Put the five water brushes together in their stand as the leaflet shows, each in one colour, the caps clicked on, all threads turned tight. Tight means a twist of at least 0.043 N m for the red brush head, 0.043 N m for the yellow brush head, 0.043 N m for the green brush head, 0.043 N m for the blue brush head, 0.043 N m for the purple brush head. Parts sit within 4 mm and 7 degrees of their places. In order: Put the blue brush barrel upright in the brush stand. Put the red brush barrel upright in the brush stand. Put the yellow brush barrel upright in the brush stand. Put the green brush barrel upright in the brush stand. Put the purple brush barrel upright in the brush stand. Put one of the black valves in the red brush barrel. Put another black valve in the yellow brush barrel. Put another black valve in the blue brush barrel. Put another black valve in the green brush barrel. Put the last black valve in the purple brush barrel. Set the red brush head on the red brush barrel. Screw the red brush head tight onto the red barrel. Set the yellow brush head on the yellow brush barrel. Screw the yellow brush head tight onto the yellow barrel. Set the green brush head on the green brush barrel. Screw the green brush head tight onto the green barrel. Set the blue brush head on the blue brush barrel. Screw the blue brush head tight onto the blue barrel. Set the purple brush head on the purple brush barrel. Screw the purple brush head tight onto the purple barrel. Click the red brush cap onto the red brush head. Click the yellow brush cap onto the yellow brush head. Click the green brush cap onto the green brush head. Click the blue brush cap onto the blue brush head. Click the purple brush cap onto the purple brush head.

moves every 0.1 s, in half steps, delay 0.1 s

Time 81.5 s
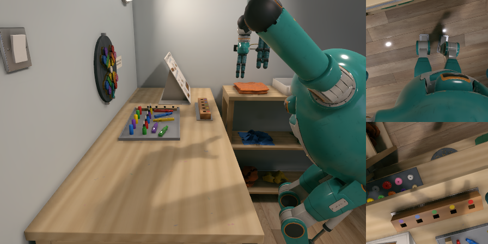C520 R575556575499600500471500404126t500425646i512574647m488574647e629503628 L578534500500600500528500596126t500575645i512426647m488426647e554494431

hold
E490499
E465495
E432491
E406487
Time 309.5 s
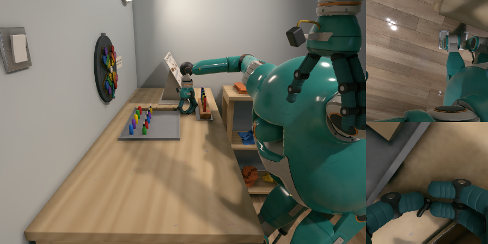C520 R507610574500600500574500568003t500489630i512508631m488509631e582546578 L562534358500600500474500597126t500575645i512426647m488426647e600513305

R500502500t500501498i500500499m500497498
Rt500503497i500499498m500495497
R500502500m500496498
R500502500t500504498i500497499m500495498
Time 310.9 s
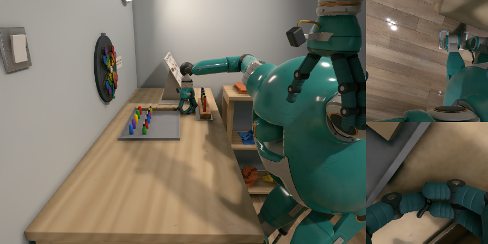C520 R507611574500600500574500568000t500489629i512504629m488509631e581546578 L562534358500600500474500597126t500575645i512426647m488426647e600513305

R494462508513500506500
R489450517526500512500
R483442525538498518500
R480440533546496522500
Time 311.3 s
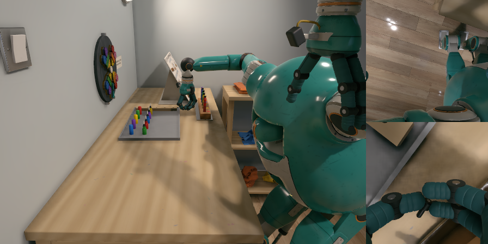C520 R506603576496599510574497568000t500489629i512504629m488509631e583544578 L562534358500600500474500597126t500575645i512426647m488426647e600513305

R478442535548494528500
R481446536549492530500
R485450535546488528500
R488454532546482528500
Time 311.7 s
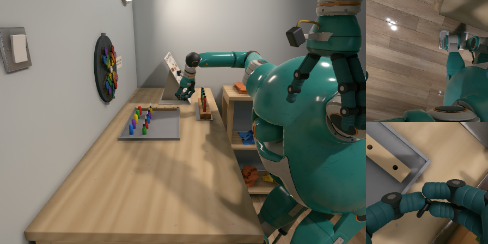C520 R502591584477588542573487567000t500489629i512504629m488509631e588542577 L562534358500600500474500597126t500575645i512426647m488426647e600513305

R494456532543476527500
R499456532540472528500
R504456530538468529500
R512458528536464530500e595566458
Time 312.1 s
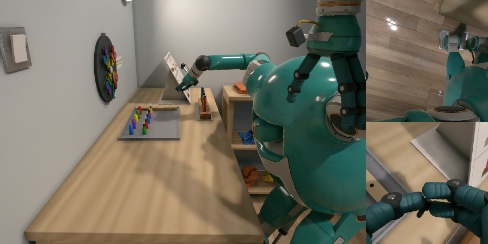C520 R499580592452563561565478573000t500489629i512504629m488509631e600544574 L562534358500600500475500597126t500575645i512426647m488426647e600513305

R519460525532462529500e602582445
R528462524530462530500m500494497e599584431
R537464521527460529500e592560425
R543470519526460527500
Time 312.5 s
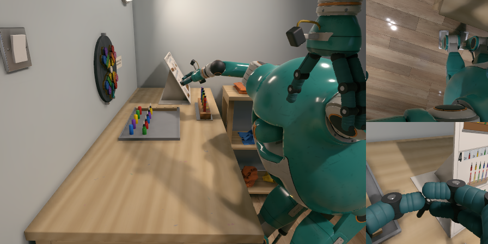C520 R503570598426535557549471582000t500489629i512504629m488509631e620559563 L562534358500600500474500597126t500575645i512426647m488426647e599514305

R549474519523460522500
R555478519516460516500
R561478523515462512500
R567484534515462507500e500384489
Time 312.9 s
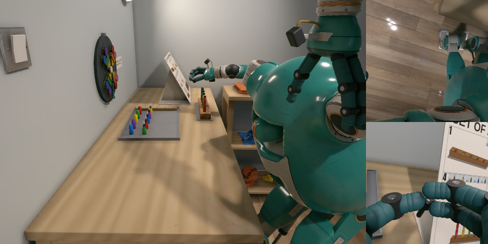C520 R513564601408515537529463588000t500489629i512504629m488509631e636549551 L562534358500600500474500597126t500575645i512426647m488426647e600513305

R567496540515460501500e490444501
R552516539514464497500e481490519
R530528538512472498500e471512533
R505530526508482499500e473520531
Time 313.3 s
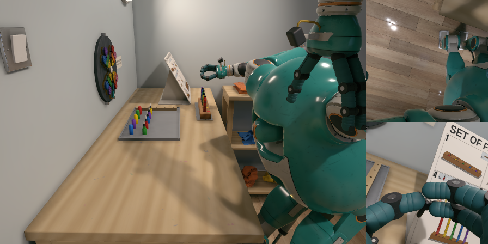C520 R527564609401510512506453588000t500489629i512504629m488509631e634534551 L562534358500600500474500597126t500575645i512426647m488426647e599513305

R489524510504490501500e478512523
R488512502503496501500e486502514
hold
hold
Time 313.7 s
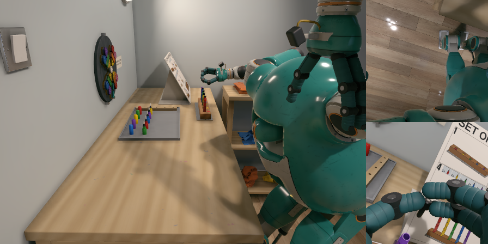C520 R526569612401510503498449586000t500489630i512504629m488509631e629536556 L562534358500600500474500597126t500575645i512426647m488426647e599513305

hold
R506514500498500507500
R511528500496500512500
R511530500497500510500e501526502
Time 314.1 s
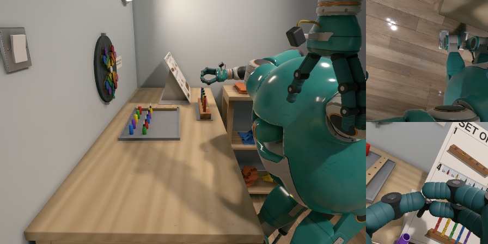C520 R527570612400508503499449586000t500489630i512504629m488509631e630538556 L562534358500600500474500597126t500575645i512426647m488426647e599513305

R506522500e497506503
R502512499e497500503
hold
hold
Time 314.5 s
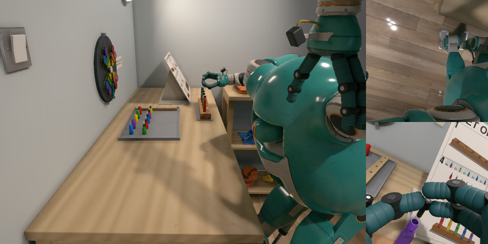C520 R528574612400504503501451587000t500489630i512504629m488509631e630542556 L562534358500600500474500597126t500575645i512426647m488426647e599513305

hold
R500502500
R500508500
R500512500
R498512501
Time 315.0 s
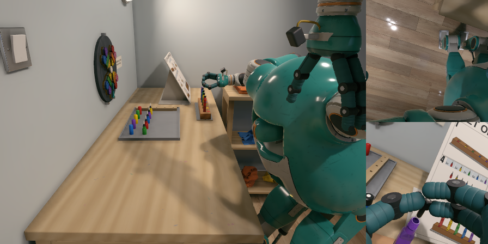C520 R528575612400504503501451587000t500489630i512504629m488509631e630542557 L562534358500600500474500597126t500575645i512426647m488426647e599513305

R498508501
R496506501
R497504503
R495504504
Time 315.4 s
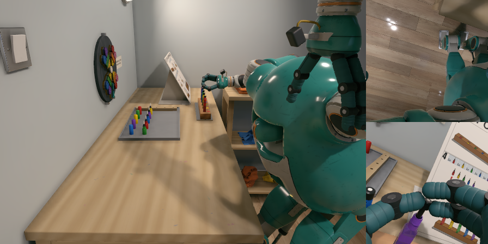C520 R528577612400504503501451587000t500489630i512504629m488509631e629544557 L562534358500600500474500597126t500575645i512426647m488426647e599513305

R496504501
R496504501e495496504
Re495490504
R500502500
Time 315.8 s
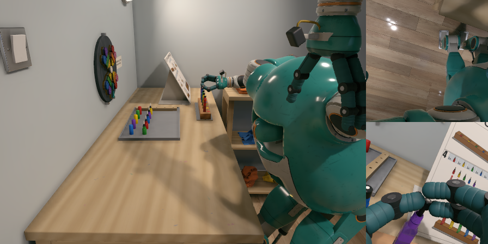C520 R527578613400504503501451587000t500489630i512504629m488509631e628544558 L562534358500600500474500597126t500575645i512426647m488426647e599513305

R502504499e498492501
R502508499
R500510500
R500512500
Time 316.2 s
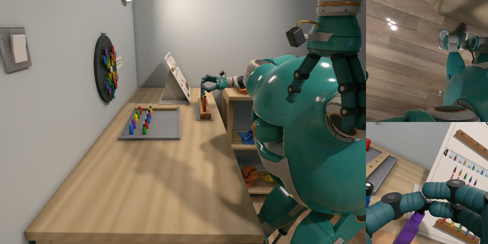C520 R527579612400504503501451587000t500489630i512504629m488509631e628543558 L562534358500600500474500597126t500575645i512426647m488426647e599513305

R501512497
R501510497
R500498500
hold
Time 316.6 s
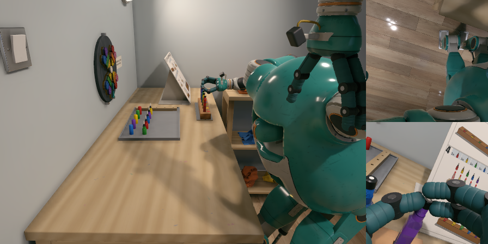C520 R527581612400504503501450587000t500489629i512504629m488509631e627544559 L562534358500600500474500597126t500575645i512426647m488426647e599513305

hold
hold
R500500500t500503499m500494496
hold
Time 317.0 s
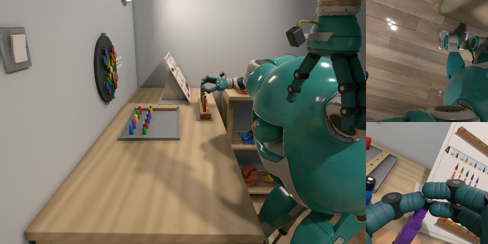C520 R527580612400504503501451587000t500489629i512504629m488509631e627544559 L562534358500600500474500597126t500575645i512426647m488426647e599513305

Rt500502499m500496497
Rt500501500m500499500
Rt500499500i500501500m500501500
Rt500497499i500503500m500503500
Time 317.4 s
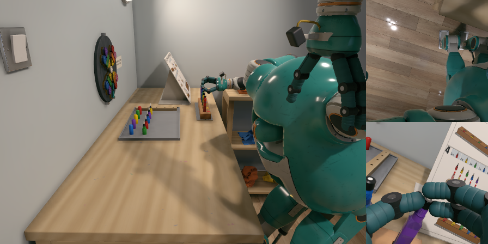C520 R527580612400504503501451587000t500489630i512504629m488509631e627544559 L562534358500600500474500597126t500575645i512426647m488426647e599513305

Rt500496499i500504500m500504500
Rt500495500i500508501m500506500
Rt500496500i500509501m500505500
Ri500508501
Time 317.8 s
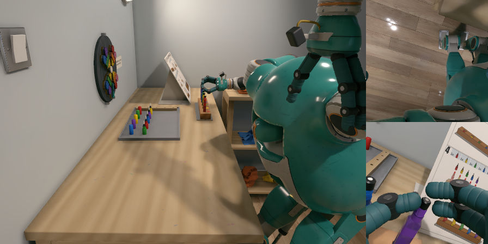C520 R527580612400504503501451587009t500485629i512508629m488513631e627544559 L562534358500600500474500597126t500575645i512426647m488426647e599513305

Ri500505501
hold
R502498499
R510494499
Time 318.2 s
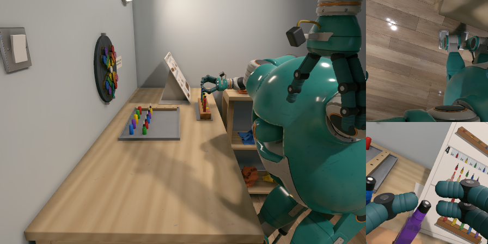C520 R527580612400504503501451587017t500483629i512516630m488516631e627544559 L562534358500600500474500597126t500575645i512426647m488426647e599513305

R519490500
R530486500
R538486499
R546492499
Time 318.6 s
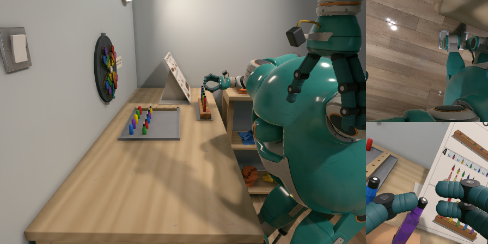C520 R532578612400504503501451587017t500483629i512516630m488516631e629542557 L562534358500600500474500597126t500575645i512426647m488426647e599513305

R547498500
R538500499
R525500500
R513500500
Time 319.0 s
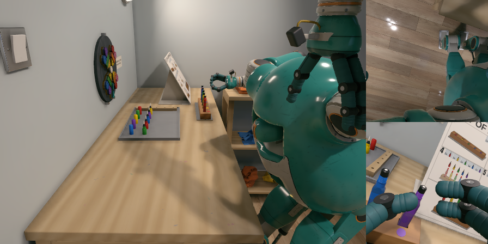C520 R541577612400504503501451587017t500483629i512516630m488516631e633539553 L562534358500600500474500597126t500575645i512426647m488426647e599513305

hold
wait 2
Rt500496504i500504504m500504503
Rt500482514i500518514m500518513
Rt500463518i500539518m500539517
